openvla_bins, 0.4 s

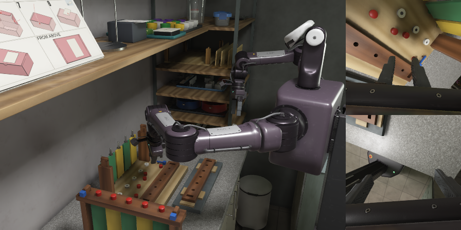R 328 -13 1648, -8 99 9, -3 -9 100, 110. L -89 186 1375, -12 67 73, -27 -73 62, 28. Base. Camera 828, 0 -93 -37

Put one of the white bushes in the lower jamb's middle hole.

128 128 128 128 128 128 255 107 140 143 84 157 208 66 128 128 128
